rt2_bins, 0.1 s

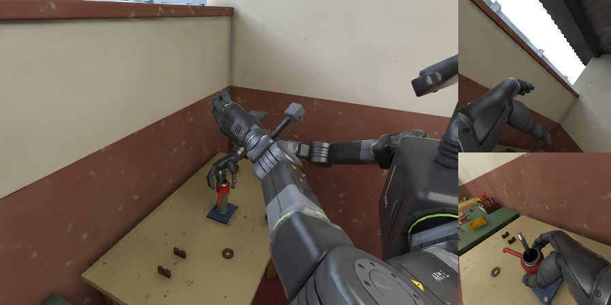R 589 -105 137, -33 68 -65, 91 42 -2, 62, tips 14 8 124, 23 85 125, 7 85 126, -10 41 59, -22 41 53. L 467 33 519, 25 -97 -2, -90 -23 -38, 96, tips 15 12 123, 21 -106 124, 4 -106 125, -13 -107 122, -28 -104 102. Base. Camera 246 612 724, 35 -80 -49, -91 -41 2

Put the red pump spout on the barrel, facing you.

0 128 128 128 128 128 106 85 128 128 128 128 128 128 128 128 128 128 128 128 128 128 128 128 128 128 128 128 128 0 128 128 128 128 128 128 128 128 128 128 128 128 128 128 128 128 128 128
